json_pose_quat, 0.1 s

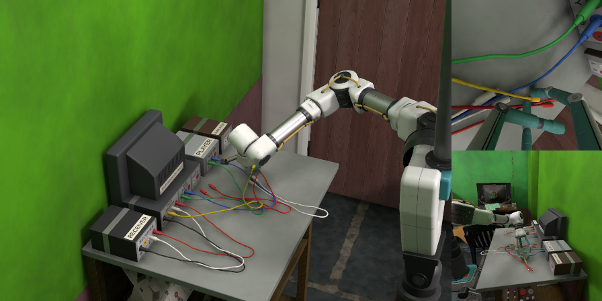R 650 -347 11, 11 -56 -82, 17 -81 57, 41, tips 0 53 154, 12 7 200, -11 7 199. Base. Camera -83 1517 1454, 34 -76 -56, -92 -40 -1
{"arm": {"position": [0.650, -0.347, 0.011], "rotation": [0.296, 0.950, 0.096, 0.030], "gripper": 0.041, "thumb": [0.000, 0.053, 0.154], "index": [0.012, 0.007, 0.200], "middle": [-0.011, 0.007, 0.199]}, "base": [0.000, 0.000, 0.000]}

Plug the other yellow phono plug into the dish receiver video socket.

{"arm": {"gripper": 0.031, "index": [0.005, 0.003, 0.198], "middle": [-0.004, 0.003, 0.198]}}
